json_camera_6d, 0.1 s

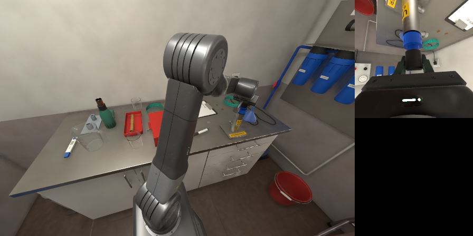R 400 -90 698, 47 17 87, -77 -41 49, 39. Base. Camera 610, 0 -77 -64
{"arm": {"position": [0.400, -0.090, 0.698], "rotation": [-0.438, 0.896, 0.065, -0.768, -0.411, 0.491], "gripper": 0.039}, "base": [0.000, 0.000, 0.000]}

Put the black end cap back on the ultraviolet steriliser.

{"arm": {"position": [0.400, -0.085, 0.701], "rotation": [-0.439, 0.896, 0.065, -0.768, -0.411, 0.491], "gripper": 0.029}, "base": [0.000, 0.000, 0.000]}
